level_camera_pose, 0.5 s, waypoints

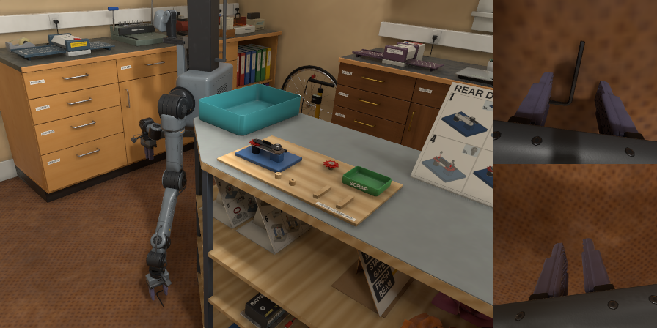R -534 1048 2088, 0 100 -1, -74 0 68, 22. L -349 1376 1330, 0 100 0, -85 0 -53, 53. Base. Camera 1409, 2 46 89, 100 -4 0
R366762772500600499426500568022 L413844583500600500415500447053 B500500500

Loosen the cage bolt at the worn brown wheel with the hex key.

L413849583500600500416500446018
